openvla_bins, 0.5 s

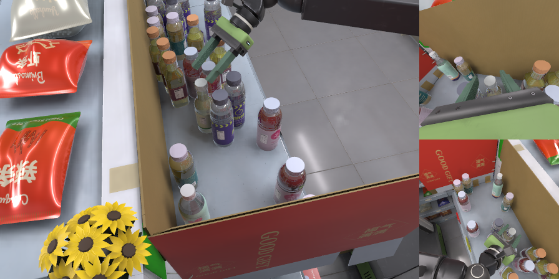R -16 -188 833, -64 74 21, -58 -64 50, 58. Camera 809, -9 -57 -82

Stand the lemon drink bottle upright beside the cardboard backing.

120 152 147 149 150 110 135
